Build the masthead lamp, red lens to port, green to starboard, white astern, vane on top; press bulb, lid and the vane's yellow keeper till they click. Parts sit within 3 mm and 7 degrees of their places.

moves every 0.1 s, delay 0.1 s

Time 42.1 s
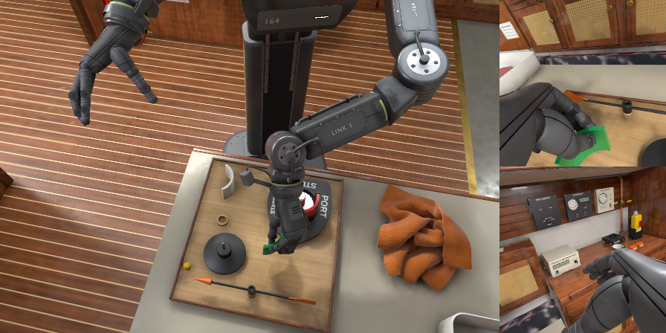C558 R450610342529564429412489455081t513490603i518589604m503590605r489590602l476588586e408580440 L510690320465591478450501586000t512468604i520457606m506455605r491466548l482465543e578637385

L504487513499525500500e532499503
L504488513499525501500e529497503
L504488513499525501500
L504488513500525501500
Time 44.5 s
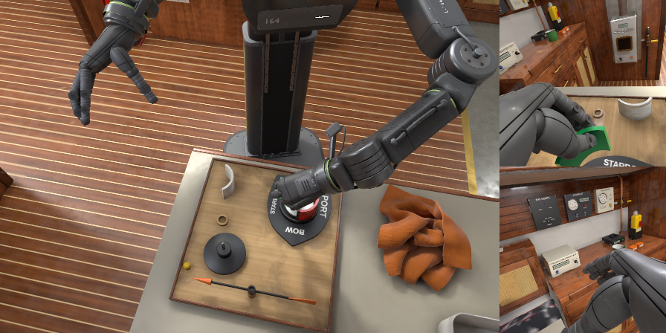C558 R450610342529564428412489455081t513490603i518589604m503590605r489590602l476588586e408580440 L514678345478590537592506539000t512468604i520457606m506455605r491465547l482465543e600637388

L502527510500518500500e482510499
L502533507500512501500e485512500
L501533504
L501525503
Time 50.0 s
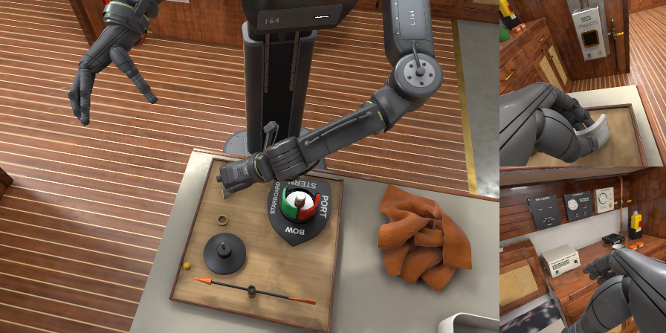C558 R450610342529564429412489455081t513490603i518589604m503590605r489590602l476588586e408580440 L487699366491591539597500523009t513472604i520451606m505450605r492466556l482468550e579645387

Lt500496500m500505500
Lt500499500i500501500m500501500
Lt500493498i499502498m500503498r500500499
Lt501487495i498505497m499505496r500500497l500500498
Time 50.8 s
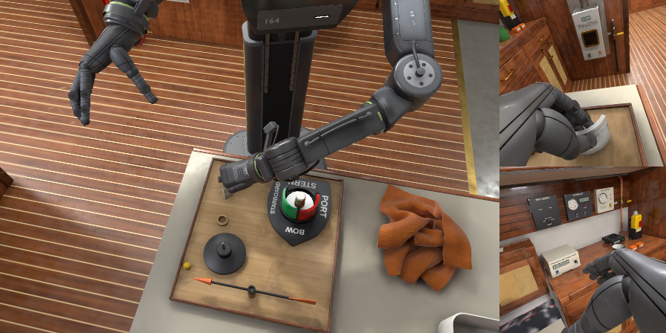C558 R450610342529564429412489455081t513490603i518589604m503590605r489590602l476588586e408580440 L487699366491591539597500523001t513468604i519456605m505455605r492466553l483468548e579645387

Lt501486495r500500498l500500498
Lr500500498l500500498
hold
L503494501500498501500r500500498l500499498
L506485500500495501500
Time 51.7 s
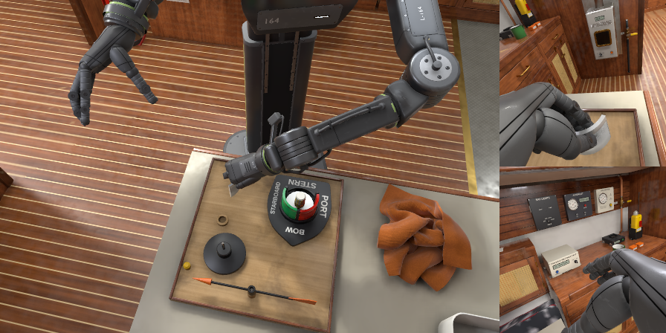C558 R450610342529564429412489455081t513490603i518589604m503590605r489590602l476588586e408580440 L491693365485592537593500536001t513469604i519456605m506455605r492466548l482466544e585641386

L524480498500477501500e532468500
L523482499500477501500r499499499l500499499
L523483499501477501500
L523484499501476501500
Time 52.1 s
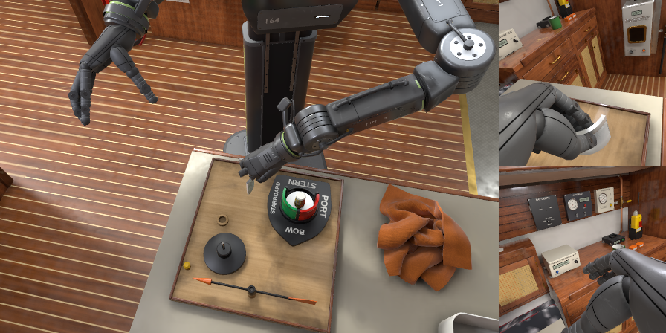C558 R450610342529564429412489455081t513490603i518589604m503590605r489590602l476588586e408580440 L498686364475592532581501559001t513469604i519456605m506455605r492465548l482465543e596630386

L524485499501476501500
L523486499500476501500
L523487499500476501500
L523488499499476501500e521504509
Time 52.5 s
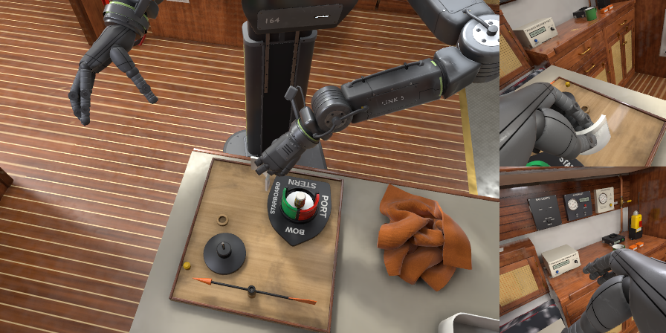C558 R450610342529564429412489455081t513490603i518589604m503590605r489590602l476588586e408580440 L505682363467591524562502579001t513469604i519456605m506455605r491465547l482465542e605625388

L523489498499476501500
L523490498499476501500
L523491498500476501500
L523492498500476501500
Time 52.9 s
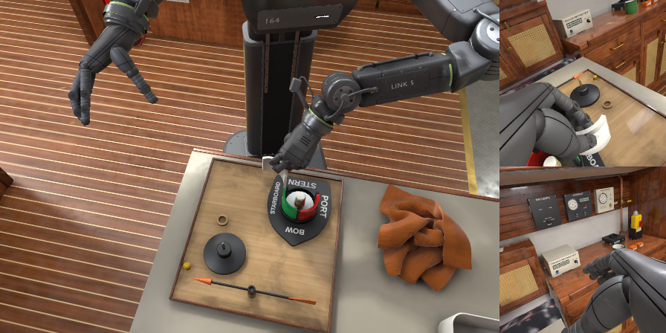C558 R450610342529564429412489455081t513490603i518589604m503590605r489590602l476588586e408580440 L513678362461591513538503592000t513469604i519456605m506455605r491465547l482465542e612627391

L523494498499476500500
L522497498499476500500
L522502498499476500500e506509504
L522509499499477500500e504512504
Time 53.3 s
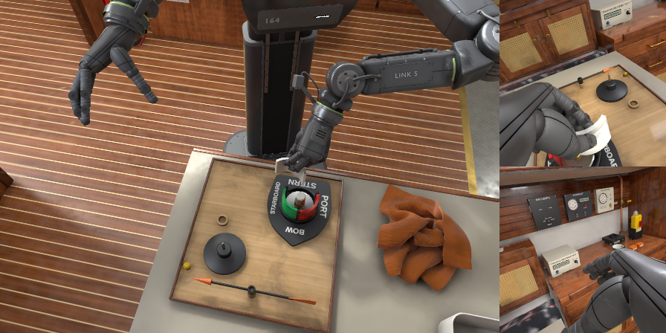C558 R450610342529564429412489455081t513490603i518589604m503590605r489590602l476588586e408580440 L519677361458591503515504599000t513469604i519456605m506455605r491465547l482465542e616630394

L519518500499480500500e501514503
L514529500500485500500
L509534500500491500500
L505534501
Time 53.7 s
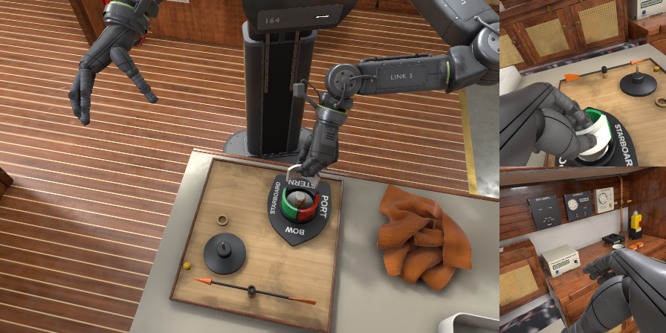C558 R450610342529564429412489455081t513490603i518589604m503590605r489590602l476588586e408580440 L525683360458591492490504599000t513469604i519456605m506455605r491465547l482465542e617634395

L502526501
hold
hold
hold
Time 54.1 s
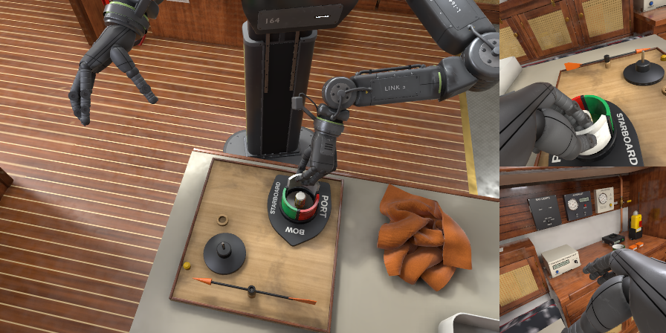C558 R450610342529564429412489455081t513490603i518589604m503590605r489590602l476588586e408580440 L526691360459591491488504599000t513469604i519456605m506455605r491465547l482465542e616641396

hold
L501500501
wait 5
L500500500499499500500
L499501499499498500500
L499501498499498499500
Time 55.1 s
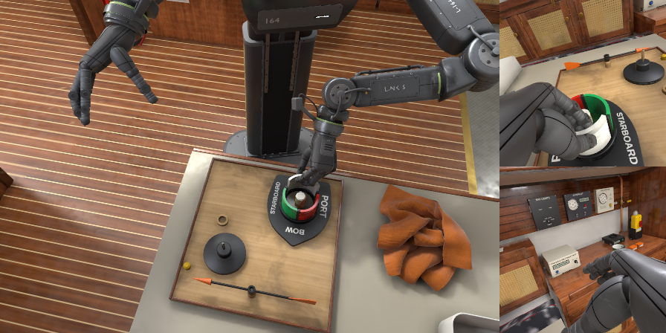C558 R450610342529564429412489455081t513490603i518589604m503590605r489590602l476588586e408580440 L526692360459591491488504599000t513469604i519456605m506455605r491465547l482465542e616641396

L499502498499498499500
L500503499t500486495i499508497r500499499
L500505500500499500500
L501506500
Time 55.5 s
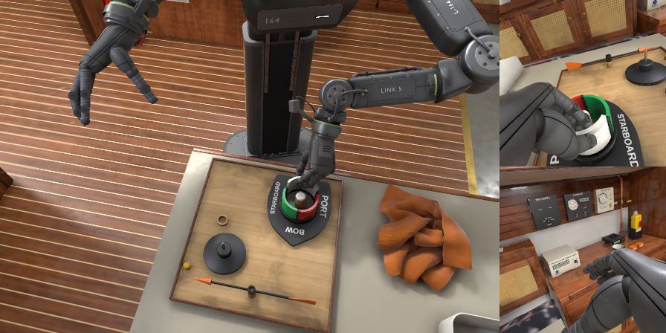C558 R450610342529564429412489455081t513490603i518589604m503590605r489590602l476588586e408580440 L525692359460591489486505599001t513469604i519456605m506455605r491465547l482465542e614642396

L501507501
L501507501e498502500
L501507501e498500499
Le499499499
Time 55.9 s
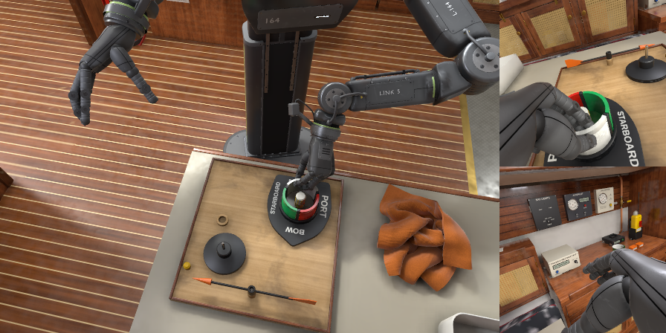C558 R450610342529564428412489455081t513490603i518589604m503590605r489590602l476588586e408580440 L526695359460591489485505599001t513469604i519456605m506455605r491464547l482465542e614643396

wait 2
L500500501t500489496i499505498m499505498
Lt500496499i500502499m500502499
L500499501t500501500i500499500m500499500
Lt500501500i500499500m500499500
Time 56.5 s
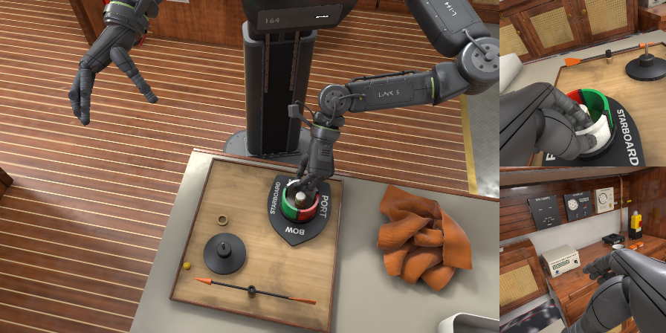C558 R450610342529564428412489455081t513490603i518589604m503590605r489590602l476588586e408580440 L525696359460591489485505599001t513469604i520456605m505455605r491464547l482465542e614643396

Lt500502500i500498500m500498500
L501497501t500502500i500498500m500498500
L501487501t500504500i500496500m500496500
L499474499499499501500t500503500i500495500m500496500r500500501l500500501
L492464492499497505500t500501500i500495500m500496500r500501503l500501503
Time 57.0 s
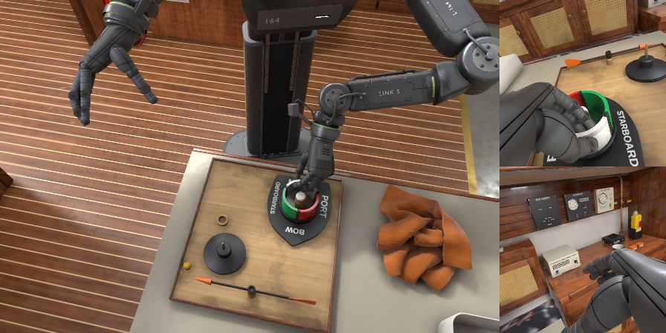C558 R450610342529564429412489455081t513490603i518589604m503590605r489590602l476588586e408580440 L525694359460591489485505599009t513473604i520452605m505451605r491464547l482465542e614642396

L483462483499495510500r500503504l501503504
L475471475499493515500r500502505l500501504e485498492
L470482469498492518500r500501503l500500502e479509493
L467494466497491520500r500500502l500500501e475518495
